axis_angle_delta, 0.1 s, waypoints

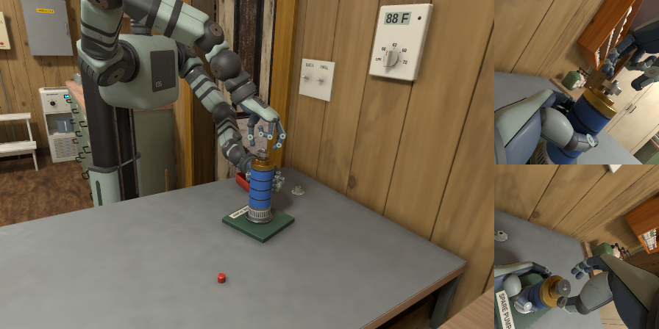R 555 -247 224, 0 0 -100, 100 4 0, 44, tips 13 11 104, 20 67 105, 6 67 105, -8 34 56. L 556 -244 125, 14 -99 -3, -99 -14 -1, 52, tips 13 -6 105, 17 -71 105, 4 -71 105, -10 -69 102. Base. Camera 752 -984 470, -29 88 -37, 95 32 4

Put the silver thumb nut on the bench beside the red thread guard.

right position: 0.0 -0.1 -1.3; rotation: -0.06 0.06 -1.00 0.4; gripper: 2.9; thumb: 0.0 0.6 0.0; index: 0.0 -0.7 0.0; middle: 0.0 -0.7 0.0; ring: 0.0 0.0 -0.1
left position: 0.0 0.1 0.0; rotation: 1.00 0.05 -0.04 0.4; gripper: 3.6; thumb: 0.1 -2.0 -0.2; index: 0.0 1.0 -0.1; middle: 0.0 0.5 -0.1; ring: 0.1 0.3 -0.1
base: 0.0 0.0 0.0
